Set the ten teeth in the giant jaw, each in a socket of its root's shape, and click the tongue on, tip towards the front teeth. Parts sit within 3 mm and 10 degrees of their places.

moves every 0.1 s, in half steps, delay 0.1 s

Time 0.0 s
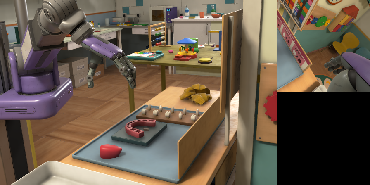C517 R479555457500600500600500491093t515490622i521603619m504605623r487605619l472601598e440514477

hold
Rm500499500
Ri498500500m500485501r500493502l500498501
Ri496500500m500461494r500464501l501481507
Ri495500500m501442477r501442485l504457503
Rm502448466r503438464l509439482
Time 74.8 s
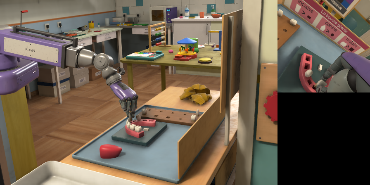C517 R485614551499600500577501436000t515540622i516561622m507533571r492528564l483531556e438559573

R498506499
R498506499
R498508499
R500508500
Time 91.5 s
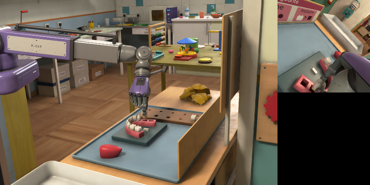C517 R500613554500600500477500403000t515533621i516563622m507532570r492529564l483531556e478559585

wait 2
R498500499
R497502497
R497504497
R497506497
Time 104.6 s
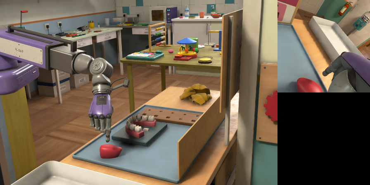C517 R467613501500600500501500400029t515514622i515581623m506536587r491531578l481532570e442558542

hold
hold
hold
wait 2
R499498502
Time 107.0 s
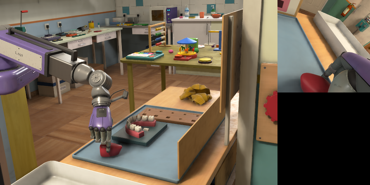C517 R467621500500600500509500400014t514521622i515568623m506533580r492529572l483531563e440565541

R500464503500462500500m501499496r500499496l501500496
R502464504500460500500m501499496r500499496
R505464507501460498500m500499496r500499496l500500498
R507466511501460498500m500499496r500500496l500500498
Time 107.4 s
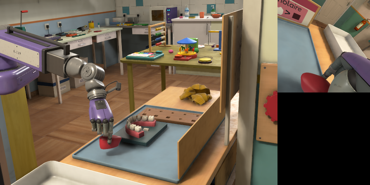C517 R468614501499600500533500406014t514521622i515568623m507532575r492528568l484531559e435560540

R508468512498460499500
R510472516498460499500m500500497r500500497
R515476520500460500500
R518480522501460498500
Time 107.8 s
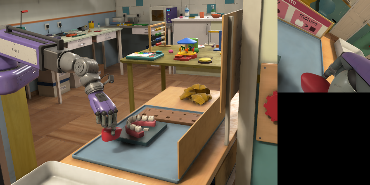C517 R470608505500600499561500421014t514521622i515568623m507532571r492528565l484531557e430554539

R519486524501460498500
R520492526500460500500
R520494526500460500500
R520496526501460498500
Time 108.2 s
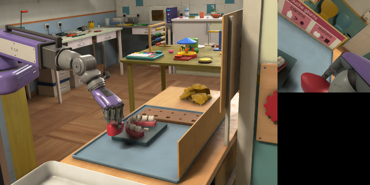C517 R474606509500600499579500439014t514521622i515568623m507532571r492528565l484531556e430553538

R520498526503460500500
R521498528502460501500
R523498526500460500500
R521498525501460498500
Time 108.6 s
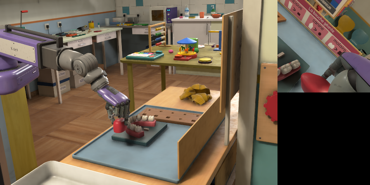C517 R479606515500600499594500467014t514521622i515568623m507532571r492528565l484531556e432553536

R520498526501460498500
R520496526500460500500
R521496528500460500500
R523496526503460500500
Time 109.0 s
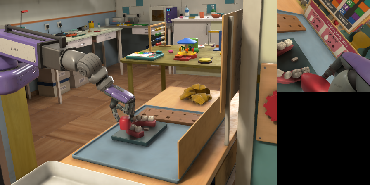C517 R484606521500600499600500495014t514521622i515568623m507532571r492528565l484531556e436553534

R521498525503460500500
R520498526500460500500
R520496526500460500500
R521496528500460500500
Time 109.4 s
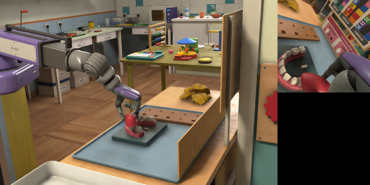C517 R488605526500600499597500524014t514521622i515568623m507532571r492528565l484531556e442552531

R523498526501460498500
R521498528501460498500
R520498526502460501500
R520498526502460501500
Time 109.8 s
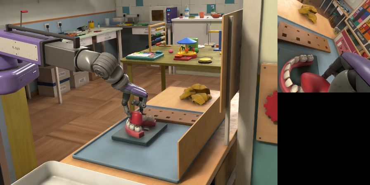C517 R493605532500600500586500551014t514521622i515568623m507532571r492528565l484531556e450552529

R521498525500462500500
R523500526500460500500
R520506526500460500500
R518512525502460501500
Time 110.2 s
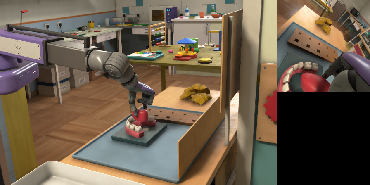C517 R498606537500600499568500573014t514521622i515568623m507532571r492528565l484531556e460553528

R515518520502462501500
R510524513500466500500
R505532507501476498500
R500538503500488500500
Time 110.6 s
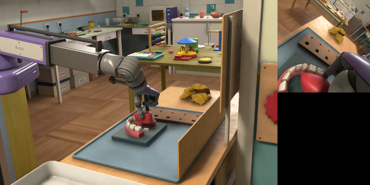C517 R500611540500600500549500587014t514521622i515568623m507532571r492528565l484531556e468558527

R498532499
R497514500500500500500
hold
hold
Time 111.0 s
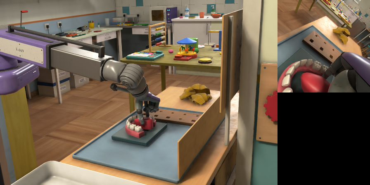C517 R500616540500600500548500588014t514521622i515568623m507532571r492528565l484531556e469562527

hold
R498498499
R499502502500502500500t507540482m500500499r499501498
R500504503
R499506504500502500500
R499506502
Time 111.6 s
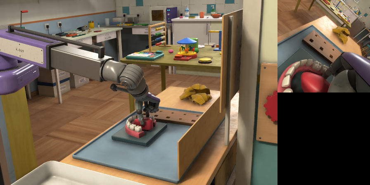C517 R501616541500600500549500587014t516521622i515568623m507532570r492528564l483531556e469562527

R497508500
R498508499
R500498500
hold
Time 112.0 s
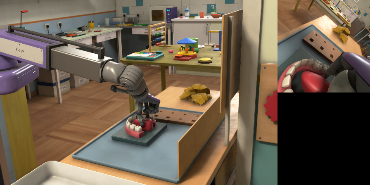C517 R501617541500600500549500587014t516521622i515568623m507532570r492528564l483531556e469563527

hold
R497498500
Rt503540482
hold
hold
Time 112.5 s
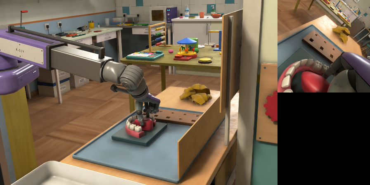C517 R501617541500600500549500587014t517521622i515568623m507532570r492528564l483531556e469563528

R497496500
hold
R500494500
R501496498501498498500
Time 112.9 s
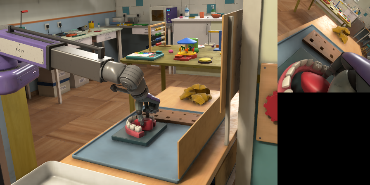C517 R500617541500600500549500587014t516521622i515568623m507532570r492528564l483531556e469563528

R501500498
R498504499
R497506500
R497508500
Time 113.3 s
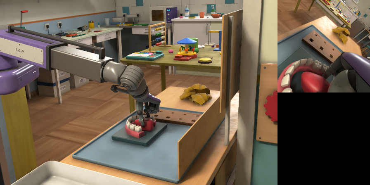C517 R501617541500600500548499587014t515521622i515568623m507532570r492528564l483531556e469563527

R500498500
hold
hold
R497498500
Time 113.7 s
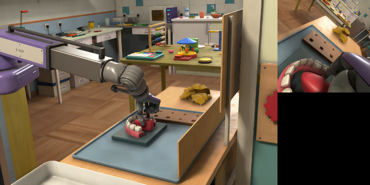C517 R501617541500600500548499587014t515521622i515568623m507532570r492528564l483531556e469563527

hold
hold
hold
R497496500
hold
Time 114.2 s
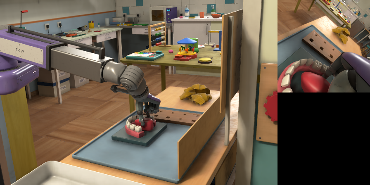C517 R501617541500600500548499587014t515521622i515568623m507532570r492528564l483531556e469563527

R497494500
R497496500
R497500500
R499506502
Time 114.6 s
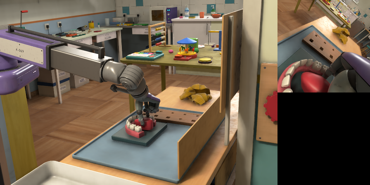C517 R501617541500600500548499587014t515521622i515568623m507532570r492528564l483531556e469563527

R499508502
R499506502
R499504502500502500500
R500496500500500500500t503540483
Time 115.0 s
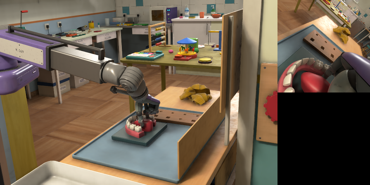C517 R500618541500600500549500587014t515521622i515568623m507532570r492528564l483531556e469564527

hold
hold
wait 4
R500500503
R500502503
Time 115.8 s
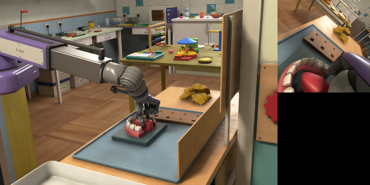C517 R500618541500600500549500587014t515521622i515568623m507532570r492528564l483531556e469564527

R499504502
hold
hold
R500500503
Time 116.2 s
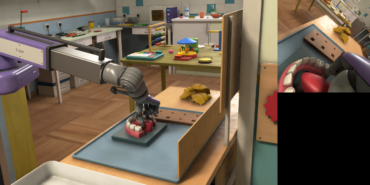C517 R500619541500600500549500587014t514521622i515568623m507532570r492528564l483531556e469564527

R500502503
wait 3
R500504500
hold
R500502500
hold
R498502499
R499500502
R502498501
R503500500
R501502498
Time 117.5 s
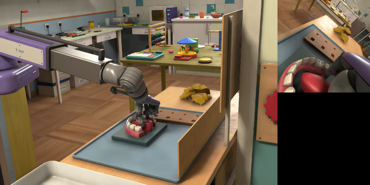C517 R500619541500600500549500587014t514521622i515568623m507532570r492528564l483531556e469564527

hold
R500504500
hold
R500502497
R500500500
hold
